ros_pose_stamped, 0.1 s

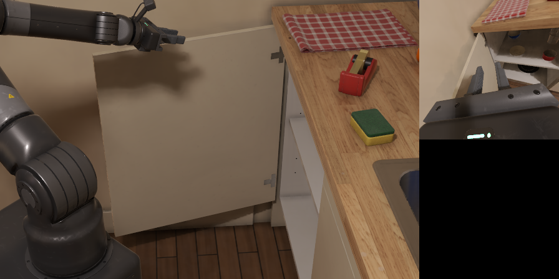R 667 275 442, 89 -24 -37, -28 -96 -4, 28. Camera -480 -830 1260, 61 53 -59, 65 -76 -1
pose: {position: {x: 0.6673, y: 0.2746, z: 0.4417}, orientation: {x: 0.819, y: -0.129, z: 0.556, w: 0.061}}
gripper: {position: 0.0281}

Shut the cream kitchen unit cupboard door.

pose: {position: {x: 0.6479, y: 0.3291, z: 0.4356}, orientation: {x: 0.821, y: -0.146, z: 0.546, w: 0.074}}
